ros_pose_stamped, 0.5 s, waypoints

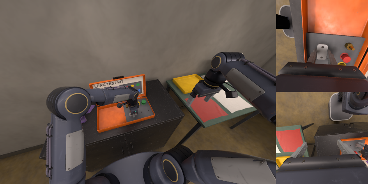R 259 -417 270, 0 0 -100, 1 100 0, 105. L 428 -96 40, 0 0 -100, 100 0 0, 33. Base. Camera 50 -25 651, 68 -20 -70, -28 -96 0
right_pose: {position: {x: 0.2592, y: -0.4172, z: 0.2701}, orientation: {x: 0.004, y: 1.000, z: -0.001, w: 0.002}}
right_gripper: {position: 0.1049}
left_pose: {position: {x: 0.4285, y: -0.0961, z: 0.0400}, orientation: {x: 0.706, y: 0.708, z: -0.001, w: 0.001}}
left_gripper: {position: 0.0332}
base: {forward: 0.0000, left: 0.0000, turn_left: 0.000}

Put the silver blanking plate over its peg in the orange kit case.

right_pose: {position: {x: 0.2591, y: -0.4170, z: 0.2701}, orientation: {x: 0.004, y: 1.000, z: -0.001, w: 0.002}}
left_pose: {position: {x: 0.4288, y: -0.0957, z: 0.0364}, orientation: {x: 0.706, y: 0.708, z: -0.001, w: 0.000}}
left_gripper: {position: 0.0482}
